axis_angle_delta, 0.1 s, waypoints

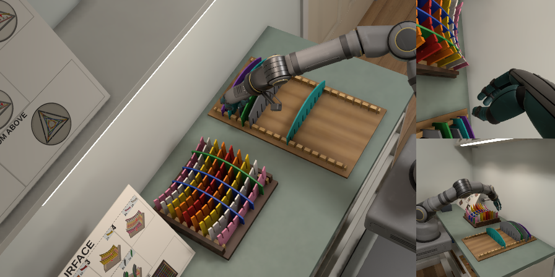R 621 78 170, 24 -20 -95, 77 64 5, 13, tips 13 27 105, 18 52 106, 3 52 106. Base. Camera 9 821 1453, 40 -39 -83, -82 -55 -14

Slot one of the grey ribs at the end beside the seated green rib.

position: 1.5 -6.6 -0.1; rotation: 0.01 0.00 -1.00 15.4; gripper: 1.3; thumb: 0.0 0.0 0.0; index: 0.0 0.1 0.0; middle: 0.0 0.0 0.0
base: 0.0 0.0 0.0
